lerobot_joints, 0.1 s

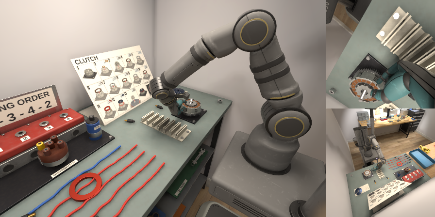R joints -17 26 -3 110 -45 67 -40, 410 -70 79, -10 -98 -16, 9 15 -98, 8, tips 12 25 104, 13 54 105, 5 37 59. Torso joints 493. Base. Camera 121 536 452, 48 -72 -51, -82 -57 3
{"j1.pos": -16.7, "j2.pos": 25.9, "j3.pos": -2.5, "j4.pos": 110.3, "j5.pos": -45.3, "j6.pos": 66.9, "j7.pos": -40.2, "grip.pos": 10, "thumb_x.pos": 12.4, "thumb_y.pos": 25.1, "thumb_z.pos": 104.4, "index_x.pos": 12.8, "index_y.pos": 53.7, "index_z.pos": 105.2, "middle_x.pos": 5.5, "middle_y.pos": 37.2, "middle_z.pos": 59.1, "t1.pos": 493.3, "forward.pos": 0.0, "left.pos": 0.0, "turn_left.pos": 0.0}

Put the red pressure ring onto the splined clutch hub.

{"j1.pos": -15.1, "j2.pos": 21.8, "j3.pos": -0.1, "j4.pos": 109.2, "j5.pos": -37.9, "j6.pos": 65.9, "j7.pos": -43.5, "grip.pos": 18, "thumb_x.pos": 12.5, "thumb_y.pos": 20.1, "thumb_z.pos": 104.4, "index_x.pos": 12.7, "index_y.pos": 58.1, "index_z.pos": 105.6, "middle_x.pos": 5.5, "middle_y.pos": 37.0, "middle_z.pos": 61.1, "t1.pos": 493.3, "forward.pos": 0.0, "left.pos": 0.0, "turn_left.pos": 0.0}
